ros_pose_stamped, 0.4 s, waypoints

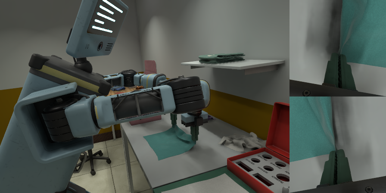R 571 -80 55, -1 2 -100, 100 -1 -1, 2. L 569 135 55, -1 0 -100, -100 0 1, 2. Base. Camera 156 -771 466, 26 94 -24, 95 -29 -10
right_pose: {position: {x: 0.5711, y: -0.0800, z: 0.0554}, orientation: {x: -0.711, y: -0.703, z: -0.002, w: 0.009}}
right_gripper: {position: 0.0021}
left_pose: {position: {x: 0.5685, y: 0.1345, z: 0.0551}, orientation: {x: 0.706, y: -0.709, z: -0.005, w: 0.002}}
left_gripper: {position: 0.0022}
base: {forward: 0.0000, left: 0.0000, turn_left: 0.000}

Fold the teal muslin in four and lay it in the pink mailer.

right_pose: {position: {x: 0.5798, y: -0.0804, z: 0.0490}, orientation: {x: -0.712, y: -0.703, z: -0.003, w: 0.008}}
right_gripper: {position: 0.0035}
left_pose: {position: {x: 0.5777, y: 0.1344, z: 0.0487}, orientation: {x: 0.705, y: -0.709, z: -0.004, w: 0.001}}
left_gripper: {position: 0.0030}
